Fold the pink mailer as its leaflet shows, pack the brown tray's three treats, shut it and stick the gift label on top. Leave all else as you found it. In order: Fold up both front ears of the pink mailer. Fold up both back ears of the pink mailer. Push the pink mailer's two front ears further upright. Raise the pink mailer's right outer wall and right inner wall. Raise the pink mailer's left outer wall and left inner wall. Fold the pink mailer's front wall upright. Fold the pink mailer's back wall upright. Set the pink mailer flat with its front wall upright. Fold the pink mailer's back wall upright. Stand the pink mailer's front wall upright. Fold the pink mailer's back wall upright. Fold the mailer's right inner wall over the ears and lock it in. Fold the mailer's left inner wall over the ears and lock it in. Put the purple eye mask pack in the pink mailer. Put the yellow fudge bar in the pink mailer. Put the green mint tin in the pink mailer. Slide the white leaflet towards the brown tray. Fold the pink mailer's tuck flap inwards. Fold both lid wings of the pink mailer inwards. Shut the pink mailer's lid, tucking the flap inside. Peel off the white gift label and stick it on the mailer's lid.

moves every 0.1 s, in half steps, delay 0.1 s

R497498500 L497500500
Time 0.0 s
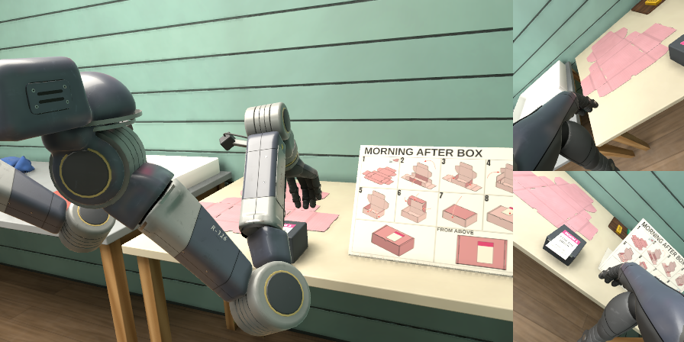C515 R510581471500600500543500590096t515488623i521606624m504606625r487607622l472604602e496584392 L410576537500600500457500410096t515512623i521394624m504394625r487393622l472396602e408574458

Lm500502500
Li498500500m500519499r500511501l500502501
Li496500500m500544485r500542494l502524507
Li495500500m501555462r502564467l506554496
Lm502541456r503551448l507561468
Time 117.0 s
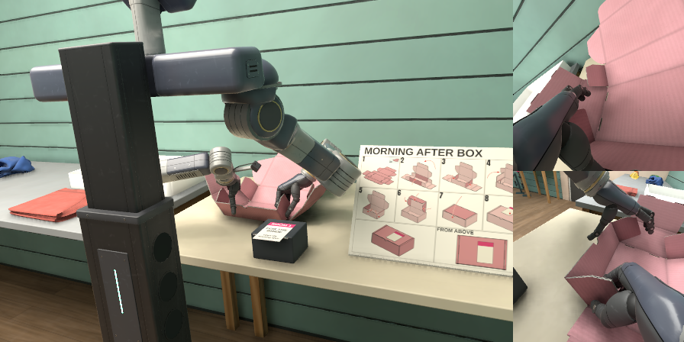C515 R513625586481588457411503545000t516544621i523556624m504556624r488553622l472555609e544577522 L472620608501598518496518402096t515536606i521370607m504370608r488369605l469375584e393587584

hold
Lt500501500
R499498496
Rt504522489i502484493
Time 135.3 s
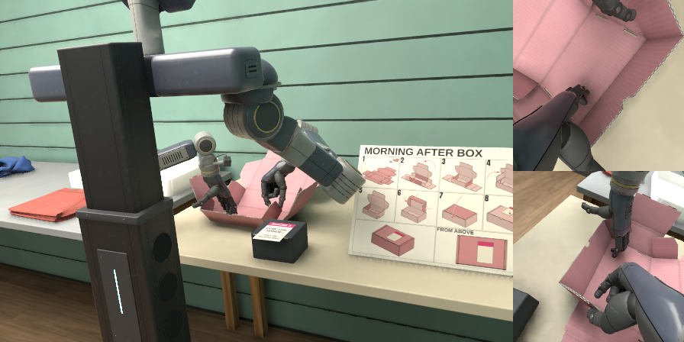C515 R504614579500593463415519548007t515531624i515563625m506543574r490540566l479539560e545580516 L454623589462586465437448442096t515536606i521367605m504377610r488369605l469375584e382586583

Rt500504500i500496500 Lm499483492
Rt500504500i500496500 Li502507505m499483493
Rt500504500i500496500 Li501507505m499485494
Rt500505500i501495500 Lm499487495
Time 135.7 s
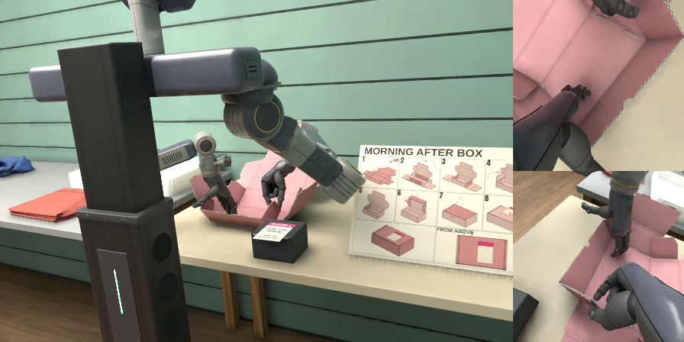C515 R504614579500593463415519548000t515536624i516558625m506543574r490540566l479539560e545580516 L454622589462586466437449442096t515536606i522371608m504369606r488369605l469375584e382586583

Rt500505500i501495500
Rt500505500i501495500 Li500503501
Rt500501500i500498500 Li500501501m500492499
Rt501510496i501491496m500500499r500500499l500500499 Li499500500m500495500
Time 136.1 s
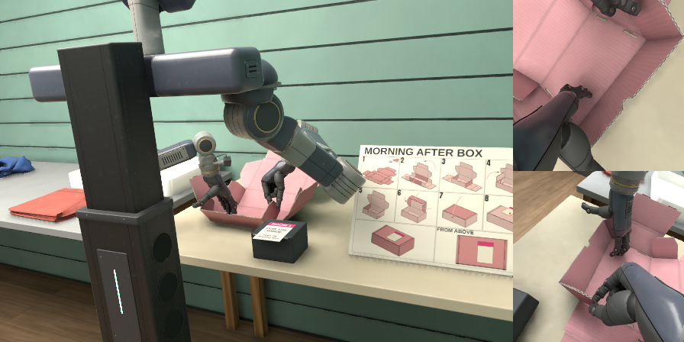C515 R504614579500593463415519548000t515539625i516555626m506543574r490540566l479539560e545580516 L454622589462586466437449442096t515536606i522375610m504364603r488369605l469375584e382586583

Rt502519491i503482491m500500497r500500497l500500497 Li499498499m500496502
Rt503525488i505476488 Li499497498m500498503
R502502509496498495500m500500497r500500497l501500497 Li500497498m500500504
R502508523492496486500m500500497r500500497l501501497 Li500497498m500501504
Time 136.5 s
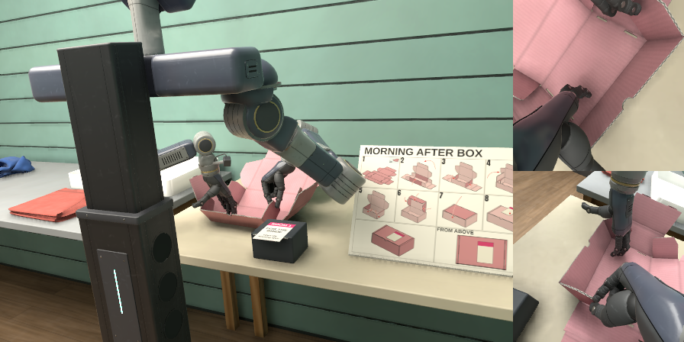C515 R504614580502593463415521548000t515541624i516553625m506543571r490540563l479539557e545579517 L454622589462586466437450441096t515536606i521372608m504363605r488369605l469375584e382586583

R505514534490494483500m500500497 Lm500502504
R508516534491494484500m500500497r500500497l500500498 Li500499499m500503504
R512518531495496489500i504478489m500500497r500500497l500500498 Lm500505505
R513520525498498494500 Lm500506506
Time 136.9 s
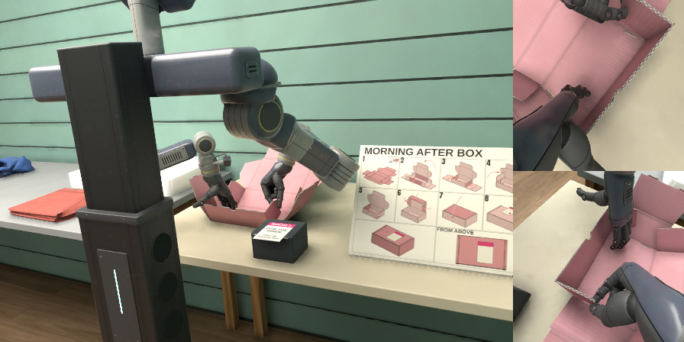C515 R506617586513589456416533543000t515540624i517553625m506544567r490540559l479540554e543574527 L454622590463587467436450441096t515536606i521370607m504363605r488369605l469375584e382586583

R514520522m500500497r500501498l500501498 L495506494m500507506
R513522521 L498484494490500510500m500508506
R511518515 L515476511494498505500m500510506
R505510504t504524489m500501498r499501499l500501499 L547486537504494495500m500503501e536478533
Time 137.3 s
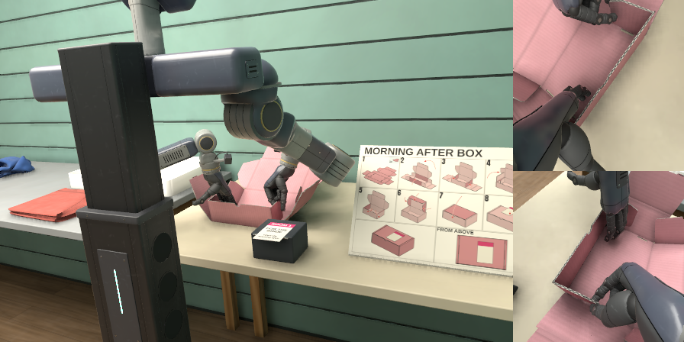C515 R508621591513589456416534542000t514540624i518552624m506544565r490541558l479541552e542573530 L455620590461585465437447442096t515536606i521370607m504370610r488369605l469375584e383585584

L568502552510492490500m500499498e542478531
L575506559512492489500e546482526
Rt505524489i503480490r500501499 L566512553512494489500m500498498e539488516
R500504497499500498500 L550522540510494490500e528496507
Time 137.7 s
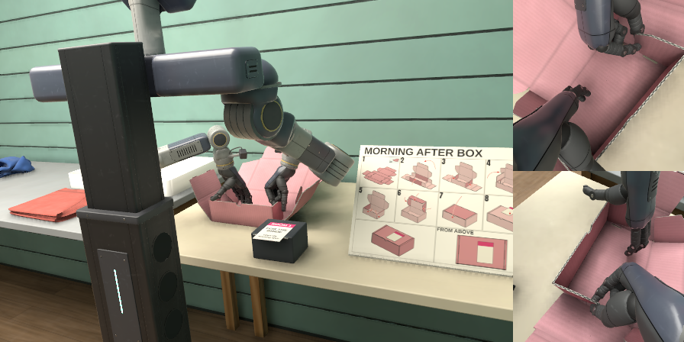C515 R509622591513589456416533542000t514540624i518552624m506545563r490542557l478542551e541573530 L471621603470590469437457435096t515536606i521370607m504370609r488369605l469375584e394580591

L529532526507496492500e513504498
L513538511
Rt503513496i502490496 L503534500
Rt501500500i500499500
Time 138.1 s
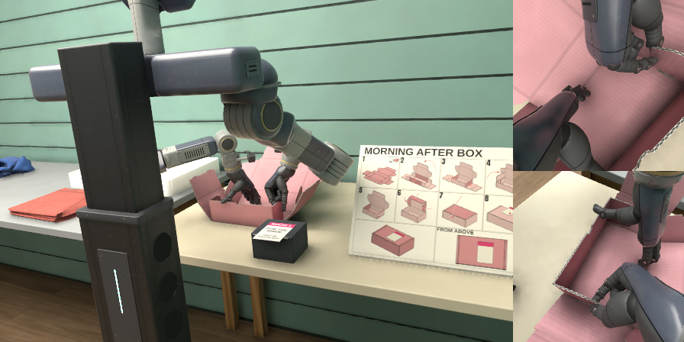C515 R509621591513589456416534543000t513540624i517552624m506545563r490542556l478542551e541572531 L475624606472591470437460434096t515538604i521370607m503370608r488369605l469375584e397580591

Rt501498500i500501500
Rt501498500i500503500 Lt499497503
Rt501497500i499504500 Lm501499500
Rt501493500i499509500m500500502r500499502l500499501 Lt500497504
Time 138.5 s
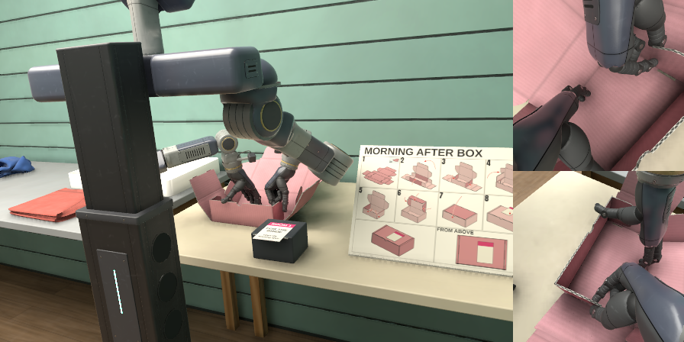C515 R509622591514589456416534542000t513536624i517555625m507545563r490542556l478542551e541573531 L475625607472591470437459434096t515538604i521370607m503371608r488369605l469375584e397580591

Rm500497504r500497503l500499504 Lt500496504
Rt501495500i499506501m500499507r500499506l500499503 Lm501498500
Rt501498500i499503501m500500504l501499505 L498530497505500496500t500496505m501497500
Rm500500503r500499503l500500503 Lt500495505
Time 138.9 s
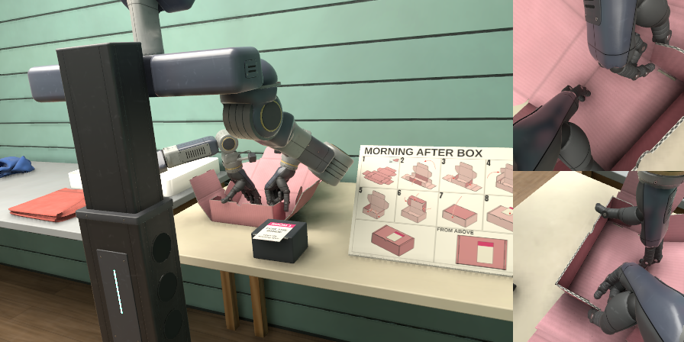C515 R509622591514589456416534542008t514530624i515563625m507543568r490540561l478540554e541573531 L475625607472591470437459434096t515538604i521370607m504371608r488369605l469375584e397580591

R501482502m500500502r500500502l500500503 Lm502497500
R501452502r500500502l500500502e514478505 Lt501495506m502496500
R501432502m500500502r500500502 Lt501494506
R500426500m500500502r500500502
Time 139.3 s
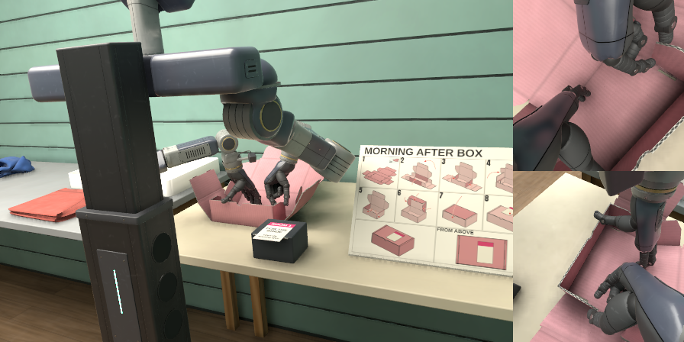C515 R509615591514589456416534542009t515529624i515564626m507543571r490540564l478540558e542571531 L475624607472591470437459434096t515538604i521370607m504371609r488369605l469375584e397580591

R506442508509500498500t501495500i500505500m500500502r500500502 Lt500494506m501495499
R519470519524498495500m500500502l501499501
R525492524532498494500t500496500m499501502 Lt500493506
R529498526534498492500i500502500 Lm501494498
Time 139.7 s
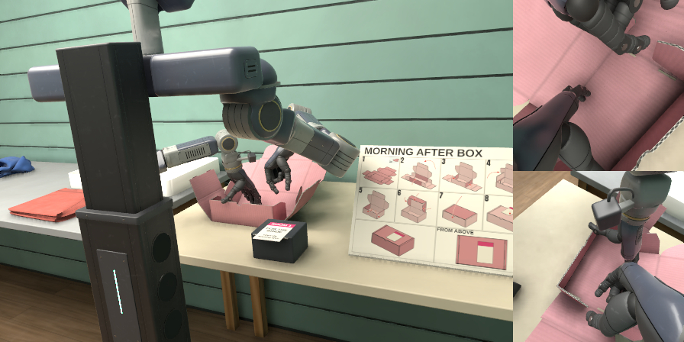C515 R512605594517594470417530547016t515525624i515568626m507543573r490540566l479539559e546568529 L475624607472591471437459434096t515538604i521370607m504371609r488369605l469375584e397580591

R527498527536500491500
R527498527537500493500e517512463 Lt500493507
R527498527537498493500
R527498527536498491500 L498532497m502493498
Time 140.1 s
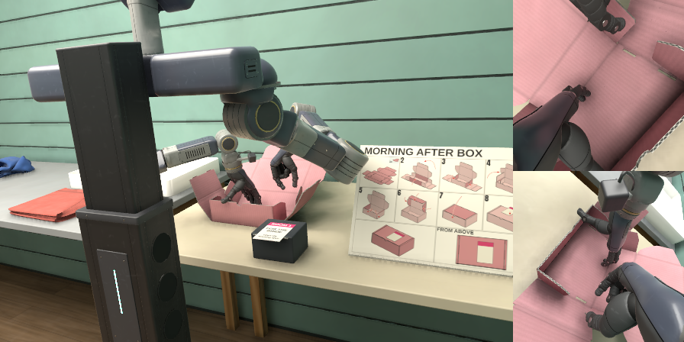C515 R518604601523597497418521553017t515525624i515569626m506544574r490540566l479539560e550570521 L475624607472591471437459434096t515538604i521370607m504371609r488369605l469375584e397580591

R527500527536498491500
R526500525537498493500 Lt501492507
R527500527537500493500 Lm501494498
R527500527536500491500 Lm501496498
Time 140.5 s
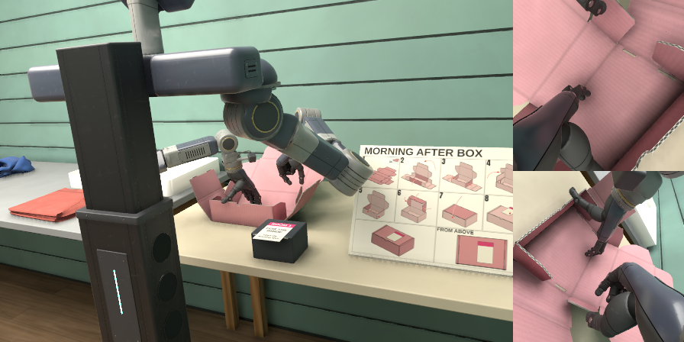C515 R523604606528594520418512556017t515525624i515569626m506544574r490540566l479539560e550575515 L475624606472591471437459434096t515538605i521370607m505368608r488369605l469375584e397580591

R521502522527498493500
R510502510513498498500 Lm501497499
R502502503504500499500 Lm500498499
Lm500498500
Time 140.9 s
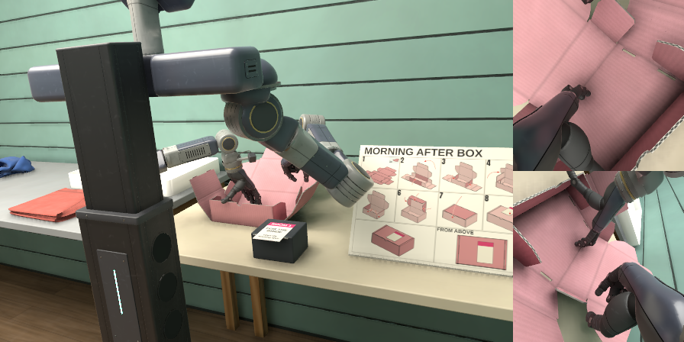C515 R527603610531588535418506558017t515525624i515569626m506544574r490540566l479539560e548580509 L475624606472591470437459434096t515538604i521370607m505367607r488369605l469375584e397580591

Lm500499500
R500512503498498501500 Lt501491507
R495532504498494501500 Lm500500501
R491544504500492500500 Lt501491508
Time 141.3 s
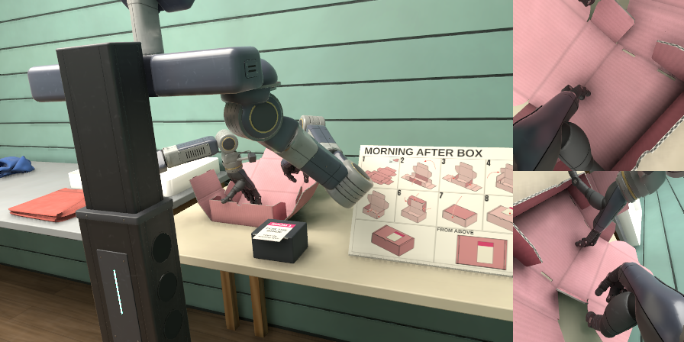C515 R527605610531588536418506557017t515525624i515569626m506544574r490540566l479539560e548580509 L475624606472591470437459434096t515538604i521370607m504367607r488369605l469375584e397580591

R491548504500492500500
R492536503500492500500e496506495 Lm500501501
R497518502
R501504502 Lt501490508m500501502
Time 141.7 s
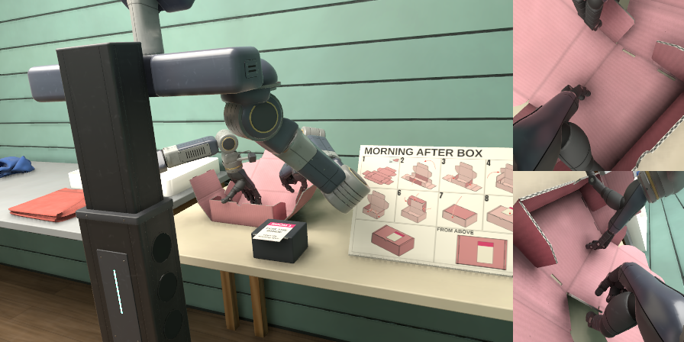C515 R525614611529588538415506552017t515525624i515569626m506544574r490540566l479539560e546583508 L475624607472591470437459434096t515538604i521370607m504368607r488369605l469375584e397580591

Lm500502502
Rt500505500i500495500
Lm500502502
Rt500505500i500494500
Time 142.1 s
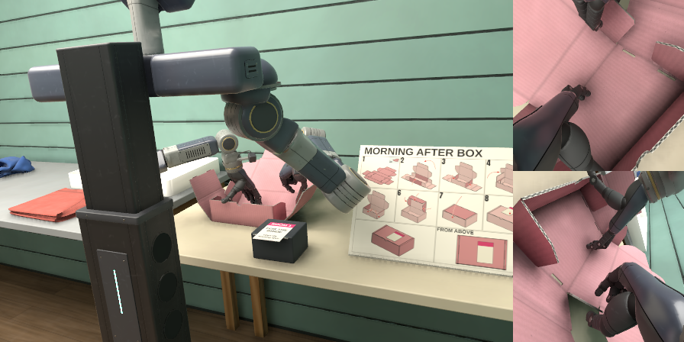C515 R525614611529588538415506552012t515528624i515566626m506544574r490540566l479539560e546583507 L476624607472591470437459434096t515538604i521370607m504368607r488369605l469375584e397580591

Rt500504500i500494500 Lm500503502
Rt500504500i500494500
Ri500494500
Rt500504500i501494500 Lt502489509m500503503
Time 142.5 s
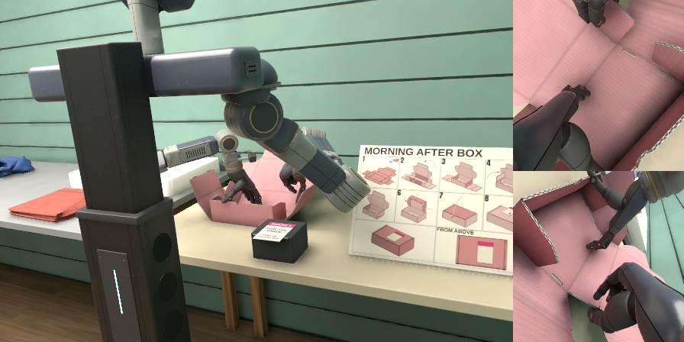C515 R525614611529588538415506552004t515532624i516559626m506544574r490540566l479539560e546583507 L476624607472591470437459434096t515538604i521370607m504369607r488369605l469375584e397580591

Rt500504500i501494500
Rt500504500i501494499 Lm500503503
Rt500505500i501495499
Rt500505500 Lm500504503
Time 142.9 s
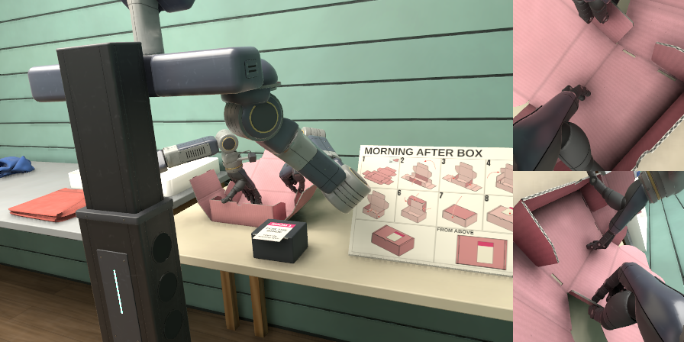C515 R525614611529588538415506552000t515536625i517553626m506544574r490540566l479539560e546583507 L476624607472591471437459434096t515538604i521370607m504369608r488369605l469375584e397580591

Rt500508497i501491497m500500499r500500499l500500499
Rt502517493i503482492m501500497r500500497l500500498
Rt503524489i505474487l501500497 Lt502488509
R493502500495504494500i505476488m500500497r500500497
R482502499489512481500i505476488m500500497r500500497l501501497
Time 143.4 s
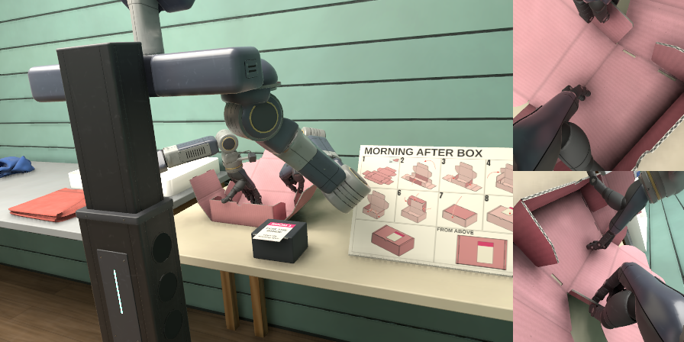C515 R525614611529588537415506552000t515538624i517551625m507544571r490540564l479539557e546582508 L476624607472591471437459434096t515538604i521370607m504369608r488369605l469375584e397580591

R471504494484516475500m500500497r500500497 Lm499505502
R467508485484516475500m500500497r500500497l500500498
R469516475487512479500m500500497r500500497l500500498 Lt502488510m499505503
R472524466492508486500
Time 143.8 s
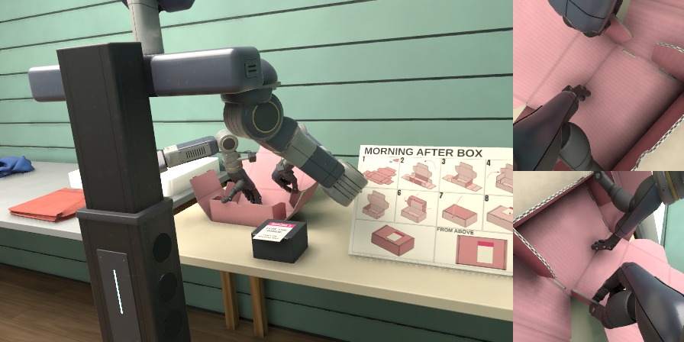C515 R519614608548584525424526559000t516539624i517551625m506544568r490540560l479540554e545580514 L476624607472591470437459434096t515538604i521370607m504370608r488369605l469375584e397580592

R474532462494506492500m500500497r500501498l500501498
R481536467
R487538472 Lm500503502
R493542478m500501498r500501499l500501499 Lt502487509
